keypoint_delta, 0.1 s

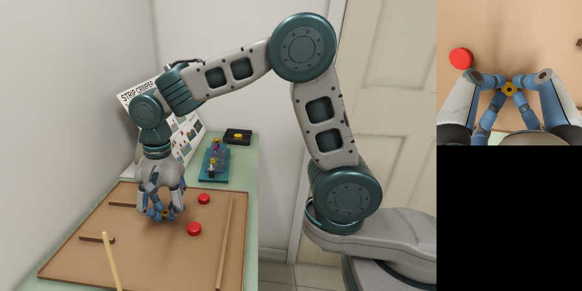R -131 409 474, 0 100 0, -74 0 67, 22, tips 0 -21 156, 21 0 156, 0 21 156, -20 0 157. Base. Camera 1232, 0 44 90, 100 0 0

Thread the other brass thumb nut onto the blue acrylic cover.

R501490500489500511510500491t500504499i492500497m500492496r508500496 B500500500
